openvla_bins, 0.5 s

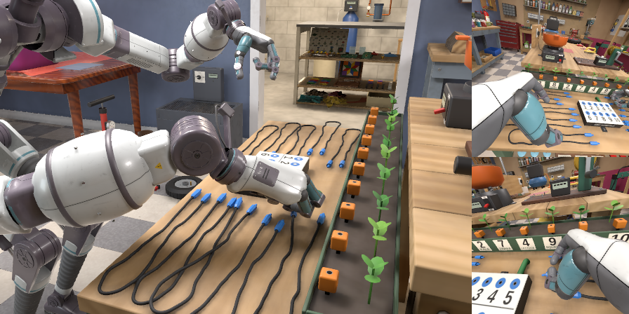R 113 94 809, 32 50 80, 87 17 -45, 0, tips 24 48 133, 26 77 135, 8 54 93. L 61 -243 1200, -6 95 -31, -99 -3 10, 50, tips 22 -10 153, 21 -106 155, 9 -54 93. Base. Camera 409, 0 -93 -37

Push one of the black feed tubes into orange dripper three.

128 126 127 128 128 128 1 128 130 127 129 125 127 128 128 127 128 128 128 128 128 128 107 128 128 128 128 128 128 128 128 128 128 128 128
